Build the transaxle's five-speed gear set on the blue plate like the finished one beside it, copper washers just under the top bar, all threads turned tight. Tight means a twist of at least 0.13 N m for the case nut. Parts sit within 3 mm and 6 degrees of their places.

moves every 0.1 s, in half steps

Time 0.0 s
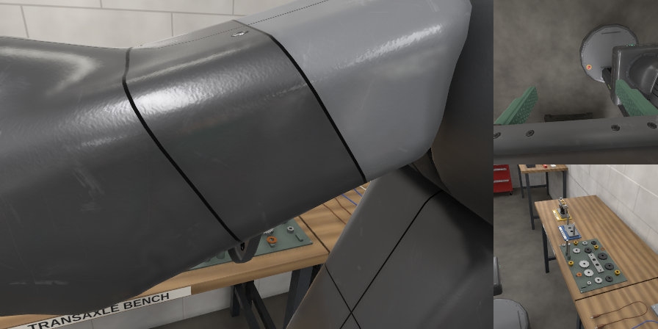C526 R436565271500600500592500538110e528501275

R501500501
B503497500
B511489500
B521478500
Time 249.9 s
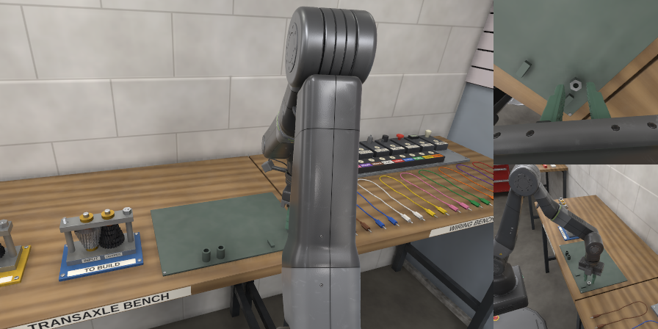C526 R542635428500600500538500592030e531512361

R499518499
R500514500
R500512497
R500506497
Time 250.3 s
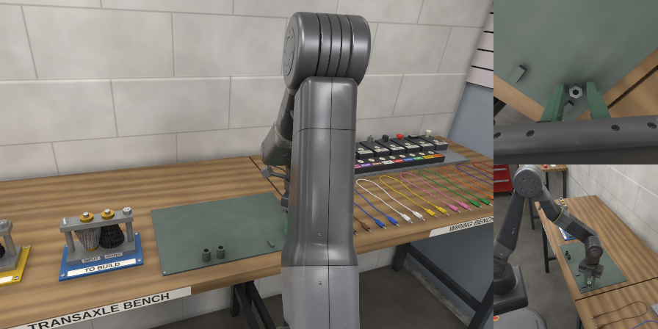C526 R542638428500600500538500592030e531513364

hold
R500500497500500500470
hold
hold
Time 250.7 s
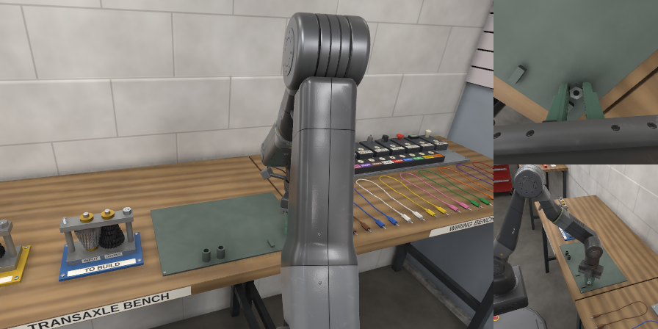C526 R542639428499600500538500592016e531513364

hold
hold
hold
R497484497500498500500
R490468496500494500500
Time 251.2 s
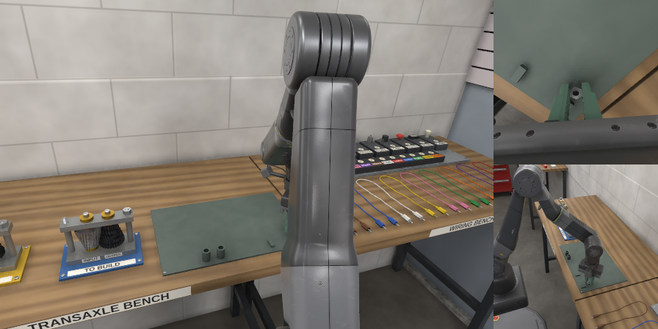C526 R541637428499600500537500593016e531513363

R468464490500484500500
R441466484500470500500
R415466477500458500500
R401464472500452500500
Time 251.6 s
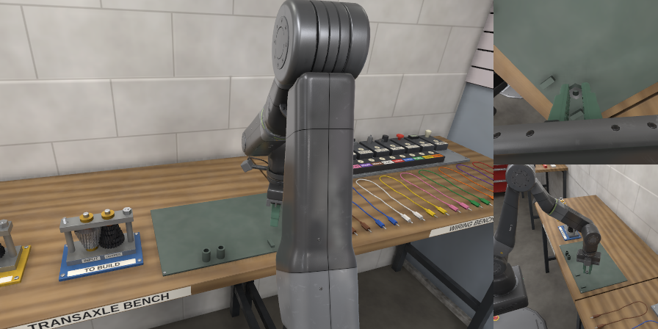C526 R527629424500600500513500599016e527510356

R397464471500448500500
R397466471500448500500
R397468471500448503500
R395470472500448503500
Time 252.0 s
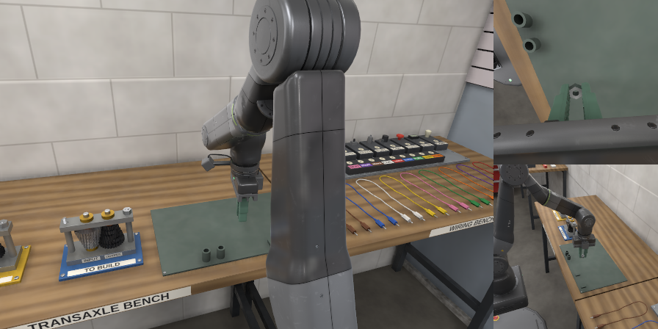C526 R505622418500600500475500597016e520507347

R395470472500448500500
R395470472500448500500
R395470472499448501500
R397470471499448501500
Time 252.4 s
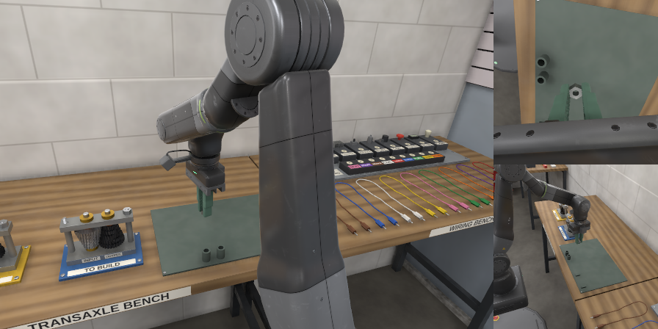C526 R482616412500600500439500580016e515507342

R397472471499448501500
R395472472499448501500
R395474472501450501500
R395474472501450501500
